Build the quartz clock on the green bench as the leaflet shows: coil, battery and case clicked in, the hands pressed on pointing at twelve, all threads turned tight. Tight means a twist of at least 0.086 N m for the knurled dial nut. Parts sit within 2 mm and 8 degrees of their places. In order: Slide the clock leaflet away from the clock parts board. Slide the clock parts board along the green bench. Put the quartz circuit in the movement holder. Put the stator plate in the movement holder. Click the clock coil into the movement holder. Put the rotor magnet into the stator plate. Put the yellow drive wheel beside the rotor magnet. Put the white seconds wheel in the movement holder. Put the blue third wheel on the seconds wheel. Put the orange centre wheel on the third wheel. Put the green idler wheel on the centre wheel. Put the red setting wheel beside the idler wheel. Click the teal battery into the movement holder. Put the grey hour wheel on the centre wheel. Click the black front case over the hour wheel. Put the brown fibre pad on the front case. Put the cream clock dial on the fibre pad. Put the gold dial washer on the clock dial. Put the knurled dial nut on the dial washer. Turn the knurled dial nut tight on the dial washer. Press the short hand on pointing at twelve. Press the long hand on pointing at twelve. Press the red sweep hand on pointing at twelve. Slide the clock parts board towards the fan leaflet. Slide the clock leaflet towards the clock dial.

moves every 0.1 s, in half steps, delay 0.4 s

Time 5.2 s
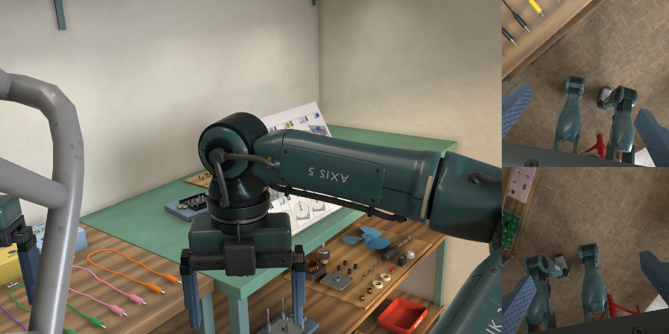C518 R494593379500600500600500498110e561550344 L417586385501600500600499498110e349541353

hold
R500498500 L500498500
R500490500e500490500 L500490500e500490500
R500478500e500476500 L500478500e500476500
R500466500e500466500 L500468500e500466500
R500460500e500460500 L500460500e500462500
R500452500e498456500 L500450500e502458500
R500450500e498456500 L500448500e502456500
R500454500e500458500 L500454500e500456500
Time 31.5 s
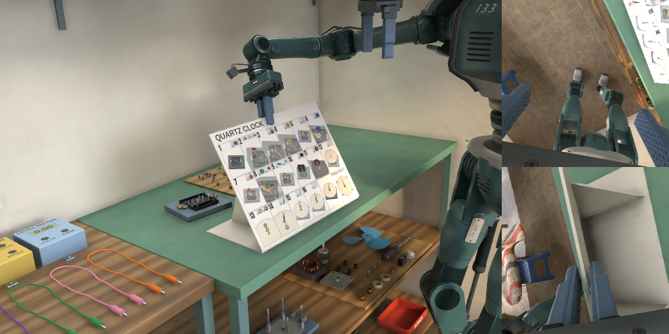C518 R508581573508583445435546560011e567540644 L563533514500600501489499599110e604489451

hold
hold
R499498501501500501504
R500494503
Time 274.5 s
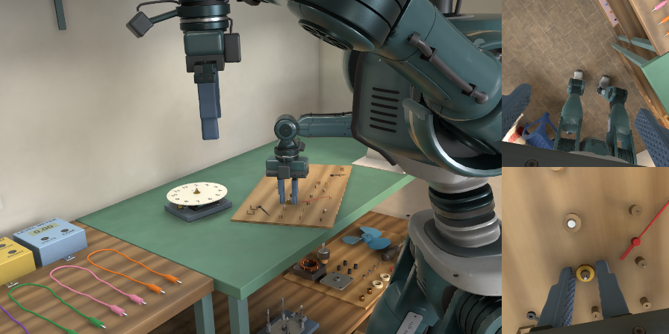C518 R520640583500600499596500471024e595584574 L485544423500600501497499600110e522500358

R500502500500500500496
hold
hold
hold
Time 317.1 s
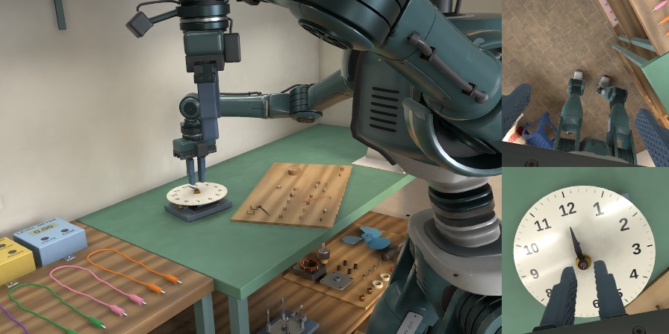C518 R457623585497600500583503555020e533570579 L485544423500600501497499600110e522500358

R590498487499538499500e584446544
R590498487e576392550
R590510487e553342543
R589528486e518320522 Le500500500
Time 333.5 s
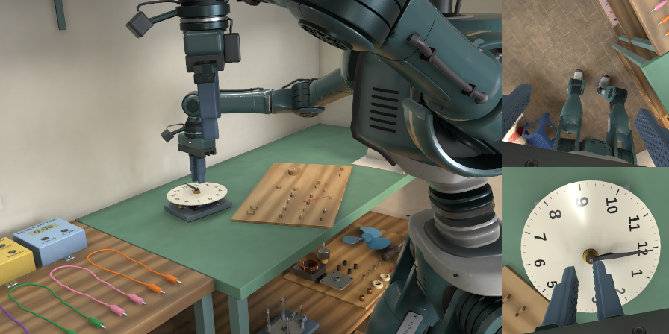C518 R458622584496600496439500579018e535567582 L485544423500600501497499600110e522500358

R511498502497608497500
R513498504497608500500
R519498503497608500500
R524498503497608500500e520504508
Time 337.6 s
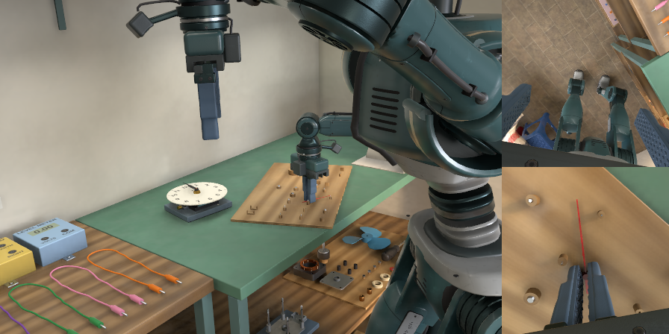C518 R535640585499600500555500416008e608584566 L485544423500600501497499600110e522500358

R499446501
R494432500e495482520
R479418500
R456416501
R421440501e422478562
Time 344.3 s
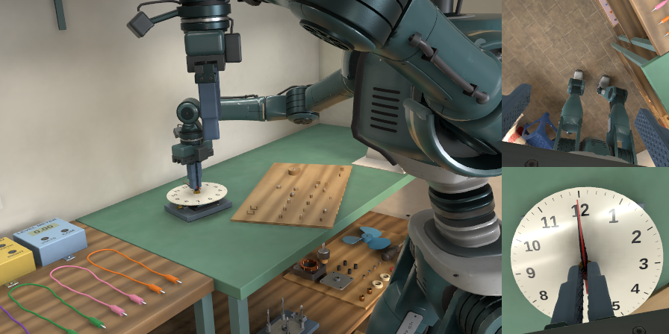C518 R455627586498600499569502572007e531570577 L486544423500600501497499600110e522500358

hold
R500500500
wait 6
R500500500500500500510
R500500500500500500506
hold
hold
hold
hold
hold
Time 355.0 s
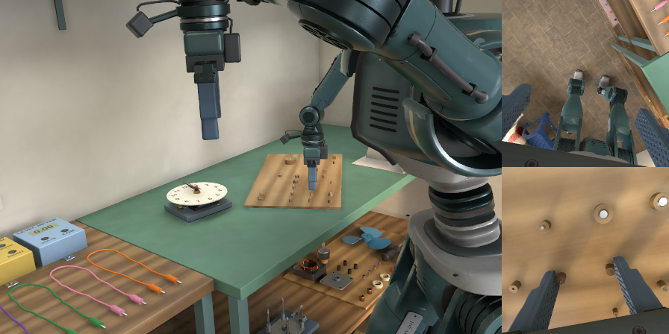C518 R540641613499600498516502599059e579525594 L485544423500600501497499600110e522500358

R487502526501514501500
R483502528501516499500
R477502528501516499500
R474502528501518501500
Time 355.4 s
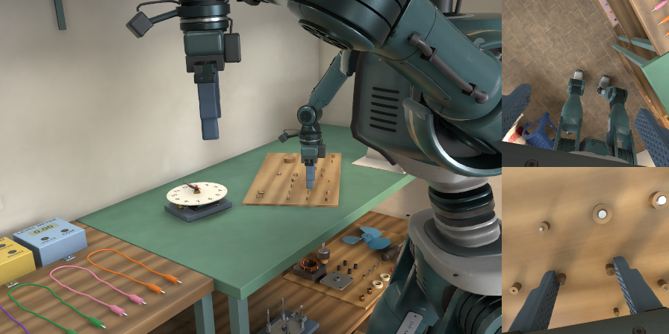C518 R538641617499600498519502598059e578526594 L485544423500600501497499600110e522500358

R469502528501520501500
R463502529501520501500
R456500530501520501500
R450500531501522501500
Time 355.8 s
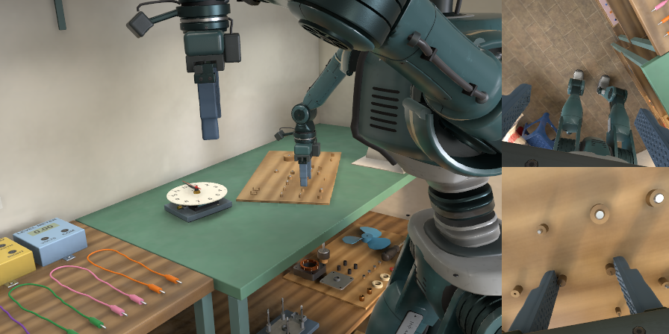C518 R535641622500600498527502596059e576529595 L485544423500600501497499600110e522500358

R449502529501520501500
R450500525501518501500
R451500521501516501500
R454500520501516501500
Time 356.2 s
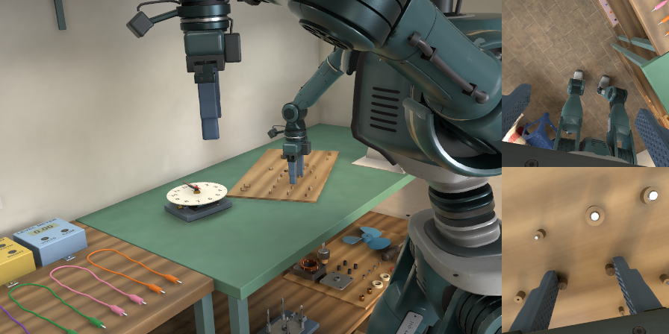C518 R529641628500600498540502592058e571533596 L486544423500600501497499600110e522500358

R453500519500512503500
R455500516500510503500
R461500513500508503500
R468500511501508501500
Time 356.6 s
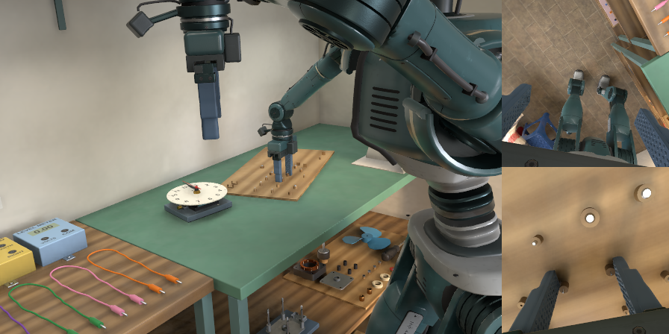C518 R518641634500600499555501584058e564539596 L485544423500600501497499600110e522500358

R472500510500508500500
R475500510500506500500
R476500508500504503500
R479502502499502501460
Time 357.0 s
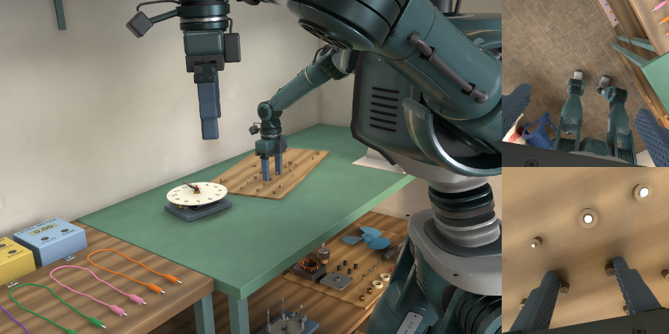C518 R509641637499600499562501579058e556545594 L485544423500600501497499600110e522500358

R487502499500502500460
R491502495500500500460
R496500496500500500464
hold
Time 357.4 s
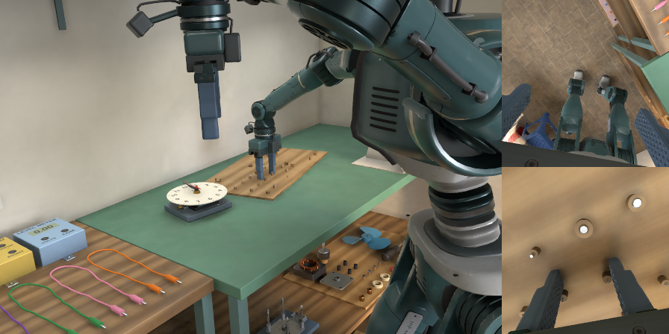C518 R505641639499600499565502576049e551548593 L485544423500600501497499600110e522500358

hold
R500500500
R500500500500500500505
R500490500
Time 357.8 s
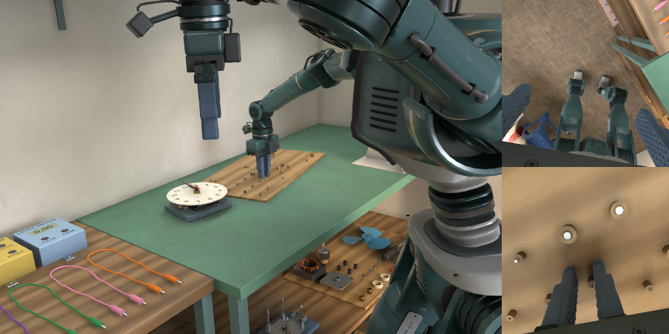C518 R503641639499600499566501575014e550550592 L485544423500600501497499600110e522500358

R501476501
R504462493
R506456476500500500497
R511462453
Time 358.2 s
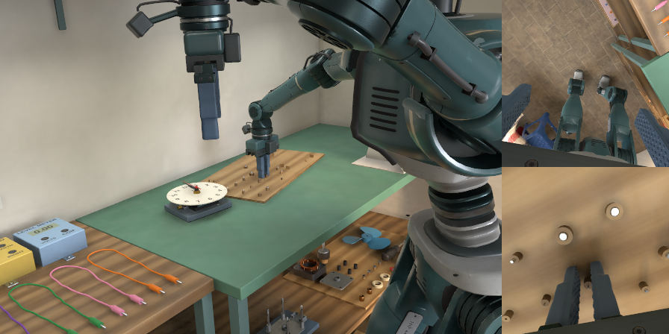C518 R503641639499600499566501575014e549550592 L485544423500600501497499600110e522500358

R515478430
R519490417500500500497
R520498413
R521500411499500499497
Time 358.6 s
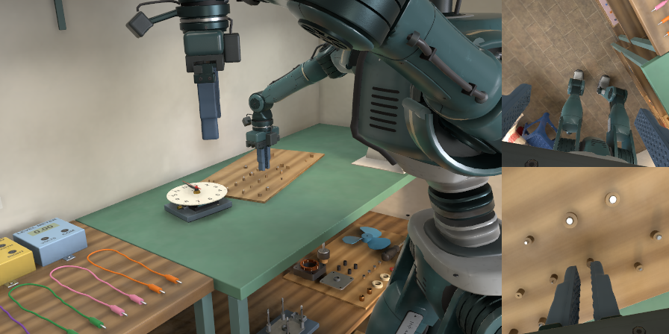C518 R504633636499600500566501575011e555544594 L485544423500600501497499600110e522500358

R521500411
R519508414
R519520420
R514534440
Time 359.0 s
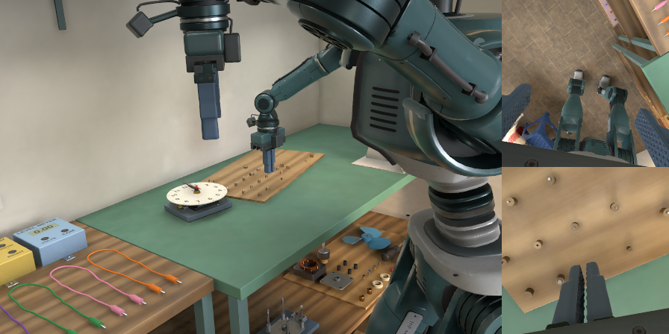C518 R508630618499600500566500575001e567536596 L485544423500600501497499600110e522500358

R507546466
R504544484
R501534496
R500520500
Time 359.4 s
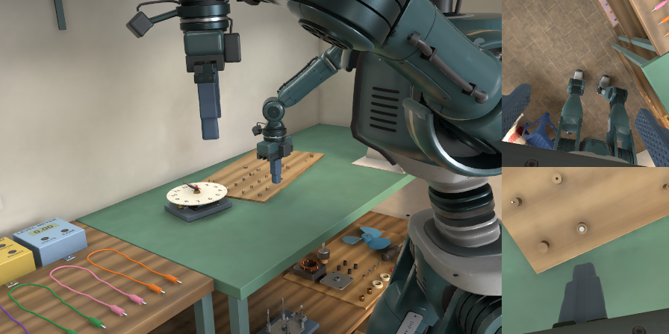C518 R512633600499600500566500575000e572532595 L485544423500600501497499600110e522500358

R496508502
R493500507
R490498508
R486500509
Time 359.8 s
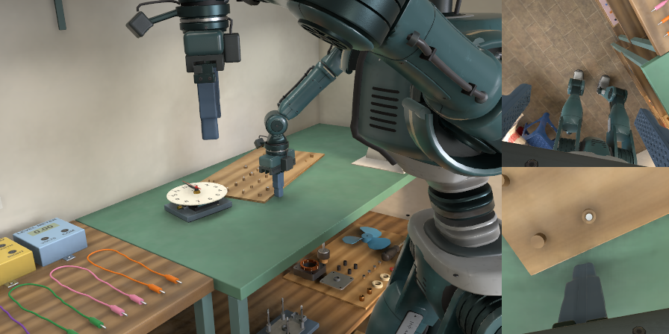C518 R513642597500600500566500575000e569534596 L485544423500600501497499600110e522500358

R485500511
R484500515
R480500519
R477500522
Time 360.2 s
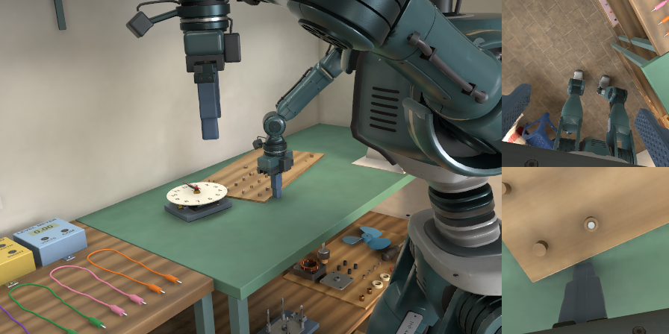C518 R512642598500600500566500575000e567536596 L485544423500600501497499600110e522500358

R475500521
R477500522
R478500521
R481500518
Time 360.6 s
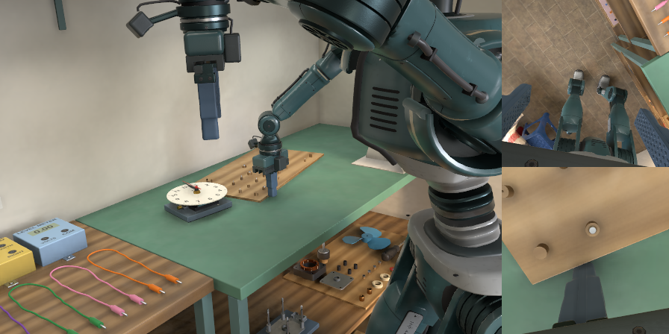C518 R509642600500600499566501575000e565537596 L485544423500600501497499600110e522500358

R484500515
R489500512
R492500509
R495500506
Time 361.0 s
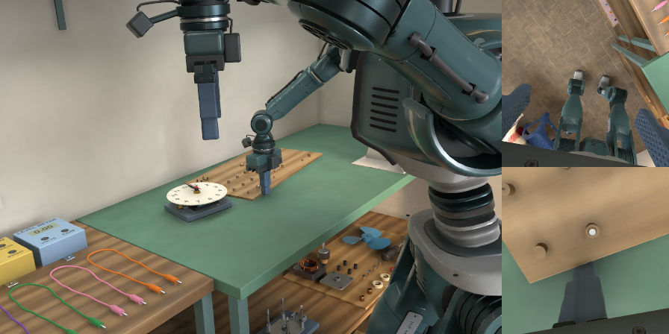C518 R504642604500600499566501575000e562540595 L485544423500600501497499600110e522500358

hold
R500498500
R503492497
R507478493
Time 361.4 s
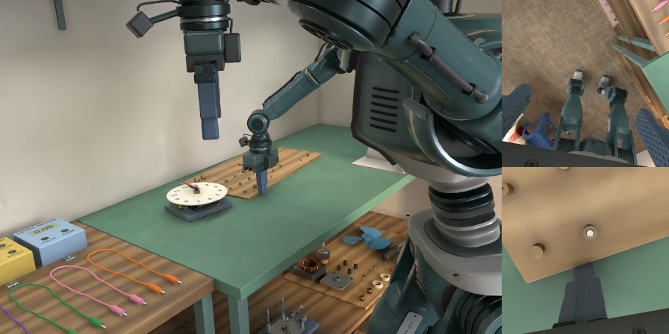C518 R501642607500600499566501575000e560541595 L485544423500600501497499600110e522500358

R511462491
R510466492
R506484497
hold
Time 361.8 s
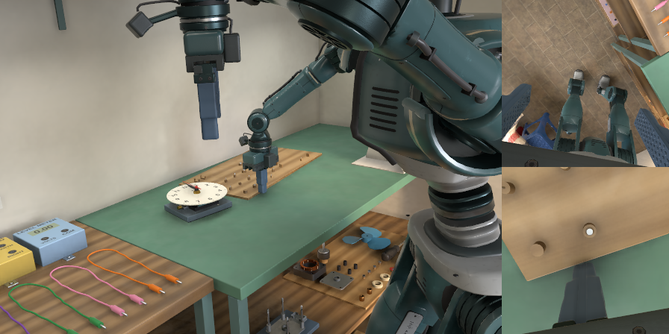C518 R502641606500600499566501575000e561541595 L485544423500600501497499600110e522500358

hold
R501500499499498501500
R508490500497492503500
R518478501494486503540
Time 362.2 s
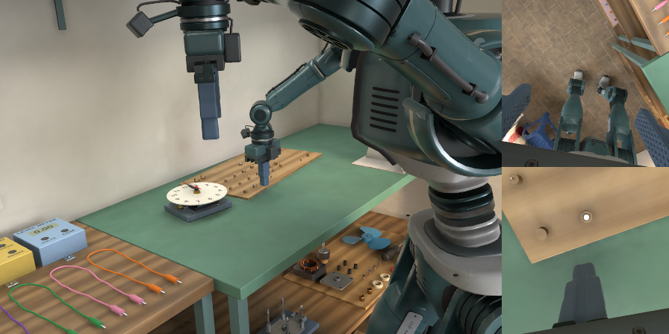C518 R503635605500600500566500575000e565537596 L485544423500600501497499600110e522500358

R527464500490478505540
R534454498488470508540e554474498
R544442499485462511540
R552432499482456511540
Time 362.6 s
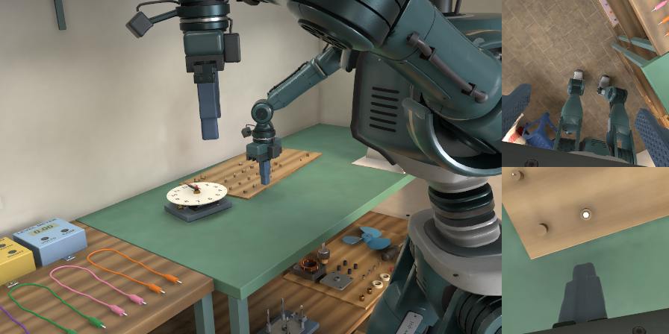C518 R505633605498600498563502578000e566536596 L485544423500600501497499600110e522500358

R562424500481450512540
R566416498478444515536
R568414497477442514500
R569412498477442514500
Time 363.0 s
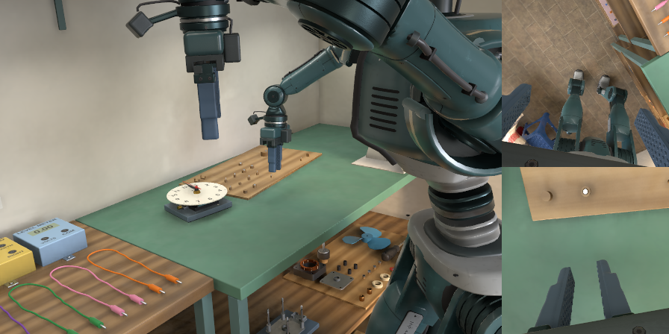C518 R513622605493599488541514590030e577530595 L485544423500600501497499600110e522500358

R571414500477444514500
R571414500478444512500
R568418500481446512500
R562424500481450512500e522504490
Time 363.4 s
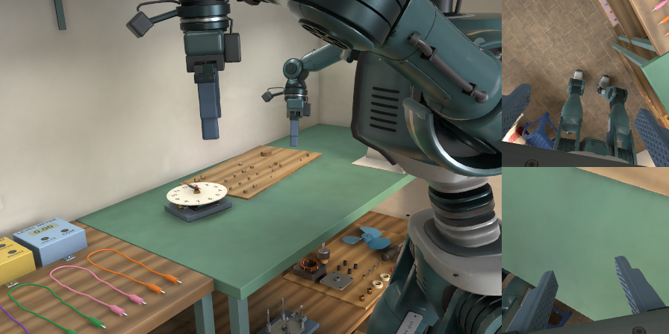C518 R527604605492595469500531595066e593524591 L485544423500600501497499600110e522500358

R554436500483458509500
R544448502486466506500e505490494
R533460503490474505500e496474496
R524472500492482503500e493470496
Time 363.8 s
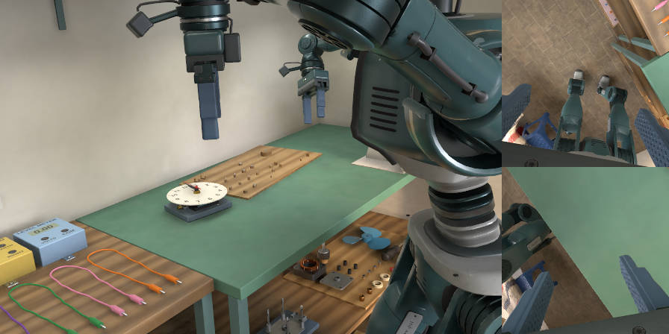C518 R541587605497589455463541583071e602522587 L485544423500600501497499600110e522500358

R513486501496490502500e493480499
R504496501
hold
hold
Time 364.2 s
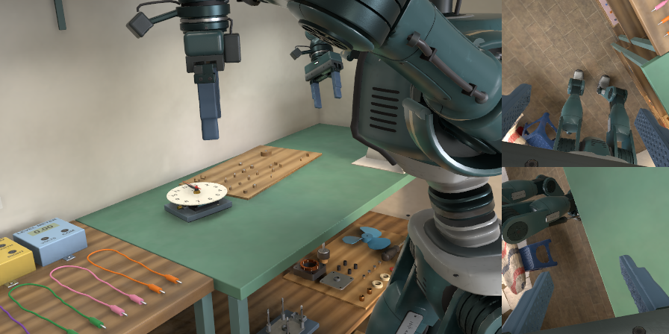C518 R551575605505584445439546565071e604520585 L485544423500600501497499600110e522500358

R500496500 L500496500
R500482500e499484501 L500482500e500482500
R500466500e500466500 L500466500e500464500
R500458500e499458501 L500458500e500456500
R500462500e499460501 L500462500e500460500
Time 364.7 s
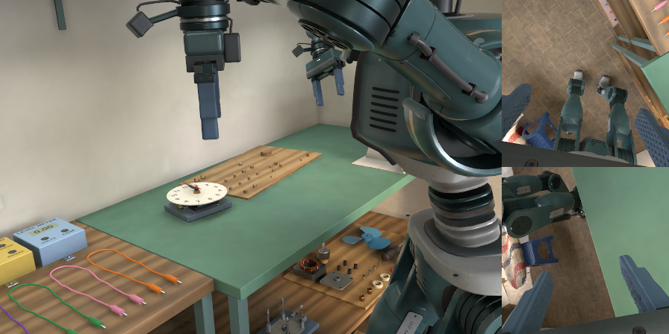C518 R552574606507583445437546562071e603517585 L485544423500600501497499600110e522500358

R500472500e499470501 L500472500e499470499
hold
hold
hold
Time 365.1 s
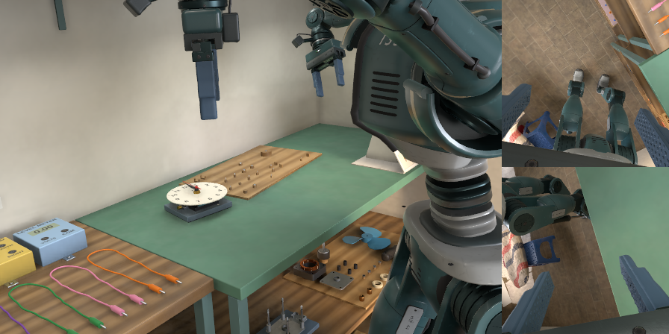C518 R552566605507583445437547562071e603511585 L485536423500600501497499600110e522493358

hold
hold
R500500500 B499499500
B497496500
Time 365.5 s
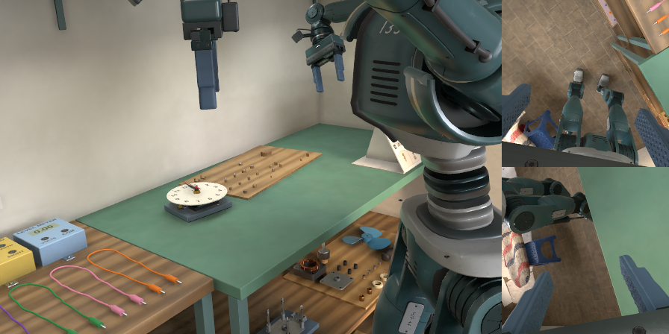C518 R552564605507583445437547562071e603508585 L485534423500600501497499600110e521490358

B493491501
B487485502
B482480503
B479475503
B476471503
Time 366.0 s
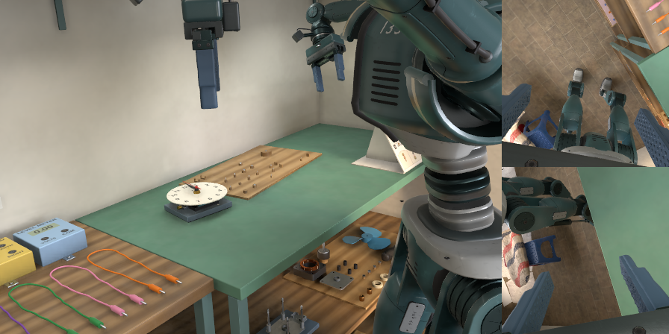C518 R553563606507583445437546562071e604508585 L486534424500600501497499600110e522490358

B473468503
B471466504
B470465504
B470464504
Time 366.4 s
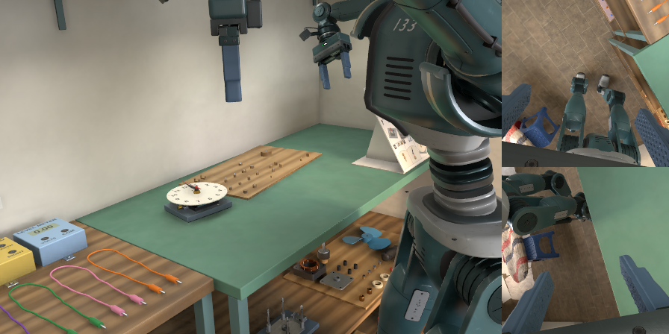C518 R559563614507583445437546562071e610508594 L493534432500600501496499600110e530490366

B471465504
B472467504
B474470503
B477473503
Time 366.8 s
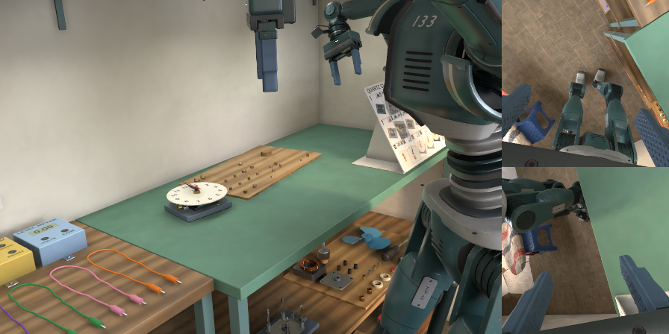C518 R570564631508583445436546561071e620508609 L507534448500600501495499600110e543490381

B481478502
B486483502
B490488501
B495493501
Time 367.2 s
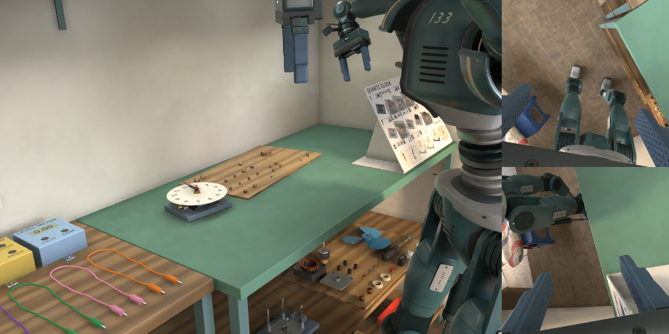C518 R579564644508583445435547561071e630508625 L517534460500600501494499600110e555490396

B497497501
B495495501
B490489501
B485483502
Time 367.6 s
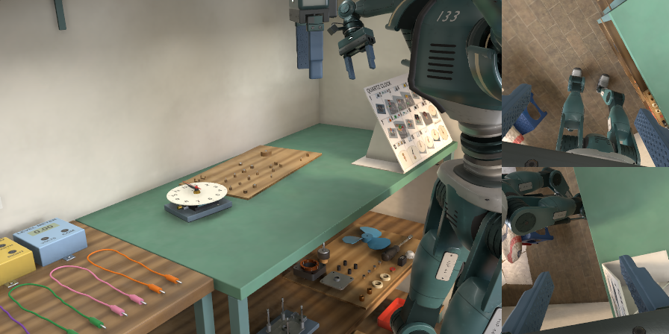C518 R584564653508583445435547560071e636508633 L524534469500600501493499600110e562490404

B480478503
B476473503
B473469504
B471467504
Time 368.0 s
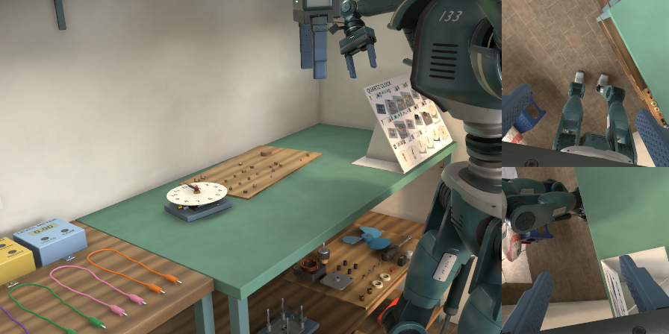C518 R586563656509583445435546560071e638508636 L527534471500600501493499600110e565490406

B469465504
B468464504
B469465505
B470467505
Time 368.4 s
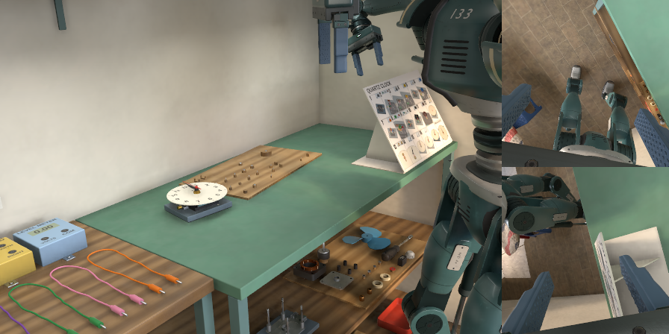C518 R595563669509583445434546559071e645508649 L537534483500600501492499600110e575490418

B472469504
B475472503
B479476503
B483480503
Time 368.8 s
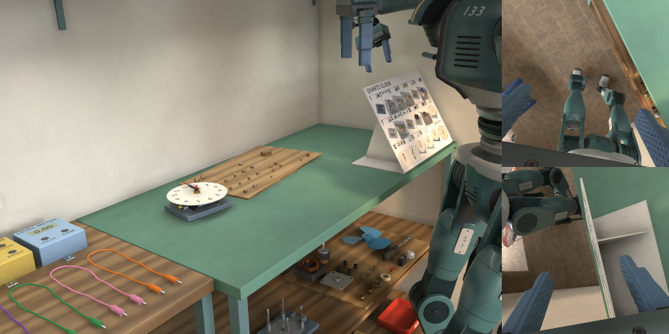C518 R605564685510583445433547558071e656508665 L550534499500600501490499600110e589490434

B487486502
B492492501
hold
hold
